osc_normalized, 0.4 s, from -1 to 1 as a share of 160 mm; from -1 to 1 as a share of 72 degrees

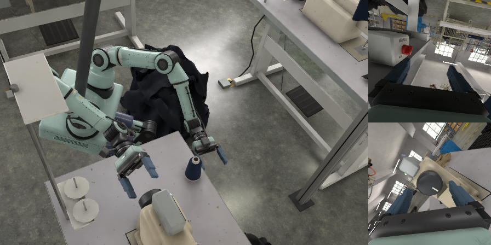R 240 -535 953, 58 -81 0, -58 -41 -70, 94. L 489 -256 689, 49 -87 0, 87 49 0, 94. Camera 341 -1061 1967, 0 62 -79, 99 12 9

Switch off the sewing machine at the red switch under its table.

[0.001, 0.001, 0.002, 0.000, 0.000, 0.000, -1.00, -0.012, -0.073, 0.002, 0.000, 0.000, 0.000, -1.00]
